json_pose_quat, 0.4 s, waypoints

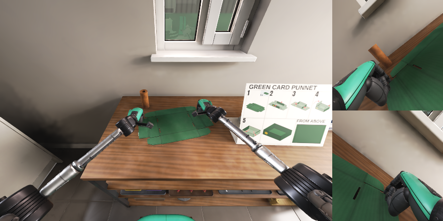R 705 -217 10, 46 5 -89, 89 6 46, 0, tips 21 44 80, 17 50 125, 6 44 74, -10 40 66, -22 38 60. L 620 150 9, 43 -2 -90, -90 5 -43, 0, tips 21 -44 80, 16 -54 126, 6 -44 74, -10 -40 66, -22 -39 60. Base. Head 0 35. Camera 140 0 507, 74 0 -67, 0 -100 0
{"right": {"position": [0.705, -0.217, 0.010], "rotation": [0.157, 0.662, 0.711, 0.178], "gripper": 0.000, "thumb": [0.021, 0.044, 0.080], "index": [0.017, 0.050, 0.125], "middle": [0.006, 0.044, 0.074], "ring": [-0.010, 0.040, 0.066], "little": [-0.022, 0.038, 0.060]}, "left": {"position": [0.620, 0.150, 0.009], "rotation": [0.150, -0.672, 0.707, -0.160], "gripper": 0.000, "thumb": [0.021, -0.044, 0.080], "index": [0.016, -0.054, 0.126], "middle": [0.006, -0.044, 0.074], "ring": [-0.010, -0.040, 0.066], "little": [-0.022, -0.039, 0.060]}, "base": [0.000, 0.000, 0.000], "head": [0.001, 0.610]}

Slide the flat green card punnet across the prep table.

{"right": {"position": [0.627, -0.201, 0.009], "rotation": [0.140, 0.698, 0.687, 0.146], "index": [0.017, 0.048, 0.124], "ring": [-0.010, 0.040, 0.067], "little": [-0.022, 0.038, 0.061]}, "left": {"position": [0.560, 0.177, 0.006], "rotation": [0.109, -0.635, 0.753, -0.133], "index": [0.017, -0.048, 0.124], "ring": [-0.010, -0.040, 0.067]}}
